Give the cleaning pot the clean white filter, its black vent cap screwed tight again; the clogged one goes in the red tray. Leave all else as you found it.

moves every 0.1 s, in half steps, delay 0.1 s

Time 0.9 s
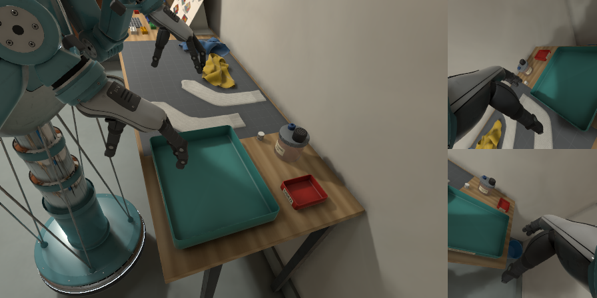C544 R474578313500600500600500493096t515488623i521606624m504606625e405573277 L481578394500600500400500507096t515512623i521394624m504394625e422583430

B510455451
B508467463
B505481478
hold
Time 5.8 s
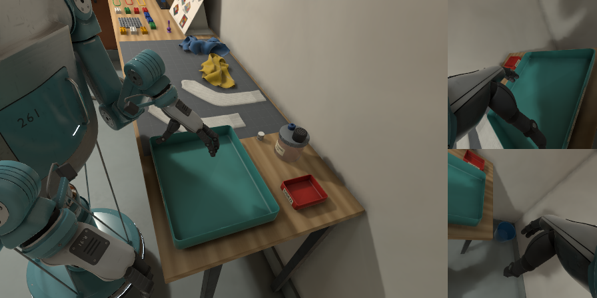C544 R470613290500600501594500465079t515500624i521594626m504594625e406611258 L491618372499599489401500514096t515526615i521384618m504382619e433625414

R520478513500534500500t500512500i500489500m500488500e580362408 L555500550475488496500m500505503e516498584
R520478513502534501500t500507500i500489500m500488500e580356435 L555502550475488496500t500496502i500501501e512492587
R521474515502534501500t500506500i500496500m500495500e578364466 L554504552476488494500t500501500i500503501m500503501e508488587
R523472516502534501500t500504500i500496500m500496500e575374489 L554506552478488495500t500493502i500511504m500506501e497492568
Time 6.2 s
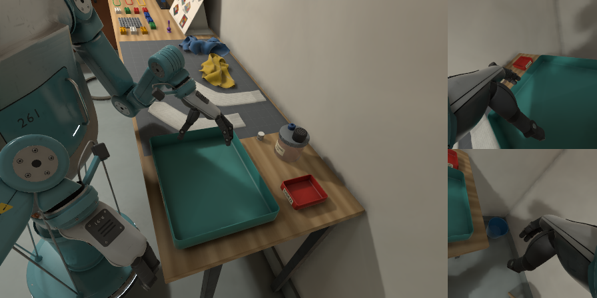C544 R475608293500600500581500441055t515512624i521581626m504581625e423582244 L504619383504595470400505503096t515521619i521389621m504388622e437623431

R529470519502534501500t500504500e573380510 L560508555475488496500t500502499i501500500m500499500
R532468521502536501500i500496500m500498500e570388526 L564510559471488496500t500496501i500501500m500501500
R535464524500540500500t500511499i500491499m500495499e567398541 L567510563471486494500t500501500i500494498m500497500
R535464524498540499500t500502500i500498500m500499500e557410547 L567510563471486494500
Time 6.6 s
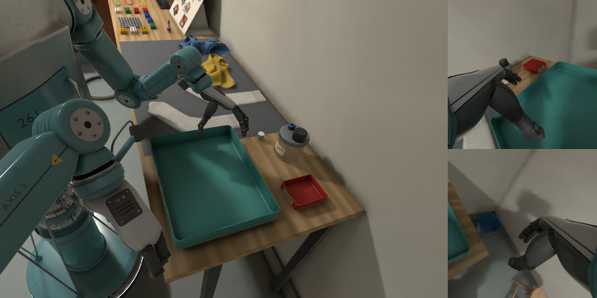C544 R481602297500600500565500424047t515516624i521577625m504578625e438559249 L517620393509588454400507494096t515518620i521391621m504389622e435623439

R535464524500540500500t500499500i500502500m500501500e548420551 L569512559471486494500m500498500
R534466526500538500500e541432552 L569514559473486495500
R534468526500538500500t500497500i500503500e536440557 L568514557473484495500
R534470526500538500500e533450559 L568514557471484494500
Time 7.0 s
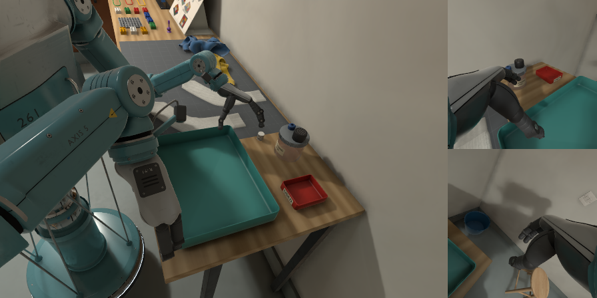C544 R489594303500600500537500407049t515515624i521579625m504579625e447544260 L533622406518575436402507481096t515518620i521388621m504387622e436621440

R534472526500538500500e528456559 L569516553471486494500
R533474523500538500500e524458559 L572518552471486494500
R529476522500538500500e519462559 L573520551473486495500
R526482520501538498500e517468556 L571522545473486495500
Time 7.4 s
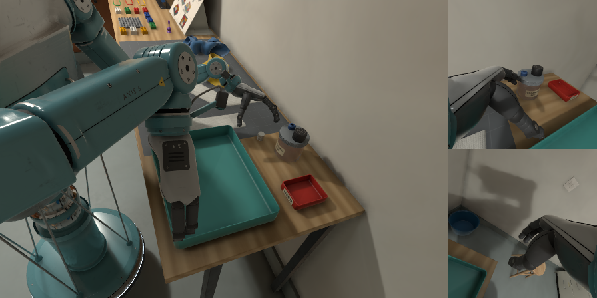C544 R495589307499600500513500401049t515515624i521579625m504579625e453535272 L547625415525562425404505472096t515518620i521388621m504387622e442619440

R524486519499538497500e515474555 L568520534471484494500
R521492515500538500500e512480551 L561524522472484497500
R519494512500538500500e513488549 L551522506475486496500
R513502509500534500500e510496539 L537522494478488495500
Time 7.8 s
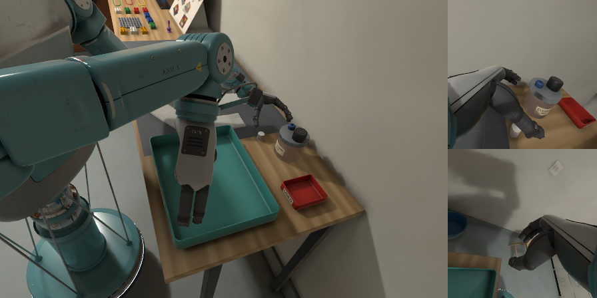C544 R500587311500600500481500402049t515515624i521579625m504579625e456531283 L561630420536543417408501461096t515518620i521388621m504387622e450615437

R508508506500524500500e506498528 L524518488486492497500
R503508504500514500500e502496514 L513510488492496498500
R500506500 L505504491
R500502500
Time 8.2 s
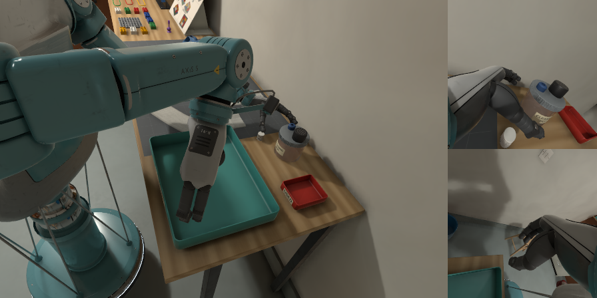C544 R501588311500600500472500404049t515515624i521579625m504579625e457530287 L564631418539537416409500458096t515518620i521388621m504387622e453614433

hold
hold
L501502498
L506506488
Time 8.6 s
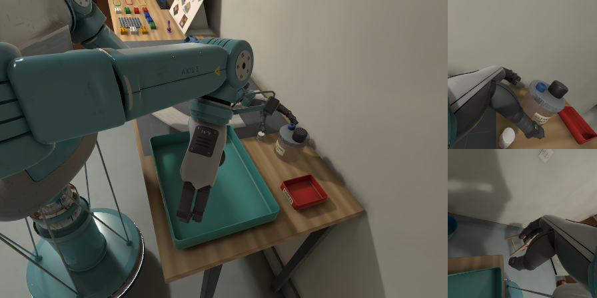C544 R501588311500600500473500404049t515515624i521579625m504579625e457531287 L564631418539538416409500458096t515518620i521388621m504387622e453614433

L514512476
L525518463
L532522454
L528522454
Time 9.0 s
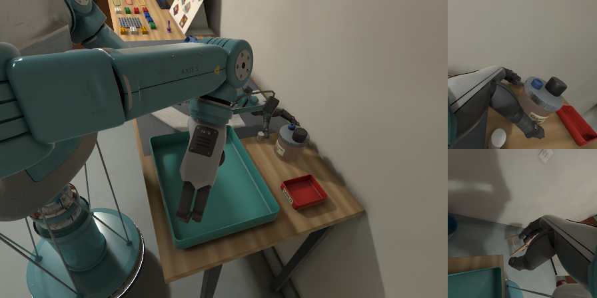C544 R501588311500600500473500404049t515515624i521579625m504579625e457531287 L569635411539537416409500458096t515518620i521388621m504387622e457611429

L521520459
L514514471
L510508480
hold
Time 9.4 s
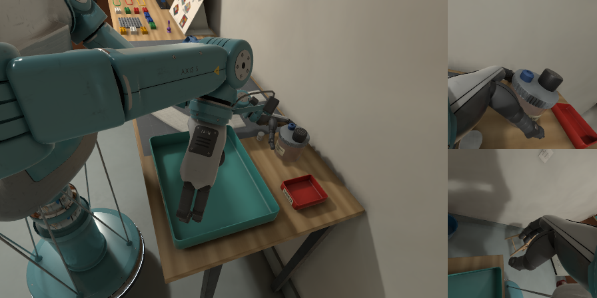C544 R501588311500600500473500404049t515515624i521579625m504579625e457531287 L572638404539538416409500458096t515518620i521388621m504387622e461608426

L502502496
hold
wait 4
L499500502
hold
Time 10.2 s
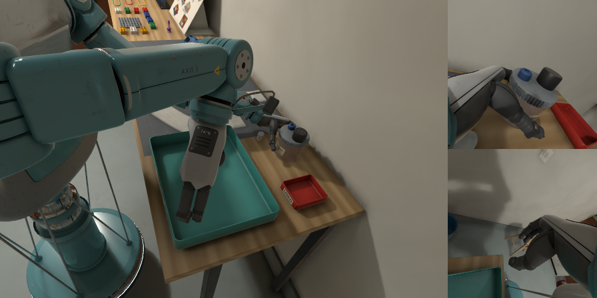C544 R501588311500600500473500404049t515515624i521579625m504579625e457531287 L572638404539538416409500458096t515518620i521388621m504387622e461607426

hold
hold
L502500501t500495503i500506503m500507503
Lt500489505i500511505m500512503
Lt500488504i500512504m500513502
